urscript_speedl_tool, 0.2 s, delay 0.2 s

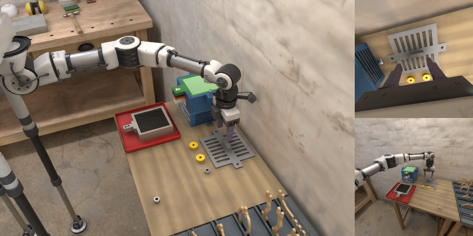R 119 786 839, -1 100 0, 33 0 -94, 64. Base. Camera 865, -4 65 76, 100 6 0

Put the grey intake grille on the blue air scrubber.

speedl(in_tool([0.004, 0.003, 0.018, 0.01, -0.02, 0.00]), a=5)
rq_move(107)
set_base([0.000, 0.000, 0.00])
